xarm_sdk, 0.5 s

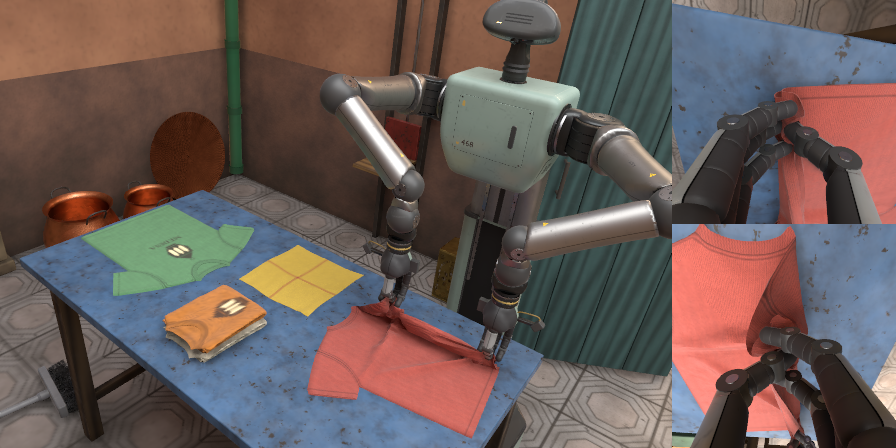R 459 -38 897, 3 1 -100, -99 -14 -3, 0, tips 0 4 141, 23 -12 140, 0 18 150, -23 -12 140. L 411 221 850, 3 0 -100, 100 8 3, 0, tips 0 9 145, 23 3 144, 0 -9 148, -23 3 145. Base. Camera 1434 511 1716, -70 -53 -48, -63 77 6
right.set_servo_cartesian([458.8, -38.4, 897.3, -178.4, 0.4, -82.1])
right.set_gripper_position(0)
right.move_thumb(0.0, 3.7, 140.6)
right.move_index(23.0, -12.1, 140.0)
right.move_middle(0.0, 18.0, 149.9)
right.move_ring(-23.0, -11.5, 140.4)
left.set_servo_cartesian([411.0, 221.4, 850.2, 178.2, 0.0, 94.5])
left.set_gripper_position(0)
left.move_thumb(0.0, 9.0, 145.1)
left.move_index(23.0, 2.9, 144.0)
left.move_middle(0.0, -8.6, 148.5)
left.move_ring(-23.0, 3.1, 144.7)
base.move(0.0, 0.0, 0.0)

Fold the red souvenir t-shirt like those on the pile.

right.set_servo_cartesian([496.4, -34.7, 878.4, -175.3, 0.3, -74.8])
right.move_thumb(0.0, 18.7, 130.5)
right.move_index(23.0, -12.5, 139.6)
right.move_middle(0.0, -7.3, 139.6)
right.move_ring(-23.0, -12.8, 139.6)
left.set_servo_cartesian([427.5, 223.6, 843.5, 174.5, -0.3, 94.5])
left.move_thumb(0.0, -2.0, 140.1)
left.move_index(23.0, 2.3, 144.4)
left.move_middle(0.0, 2.9, 143.9)
left.move_ring(-23.0, 3.9, 144.3)
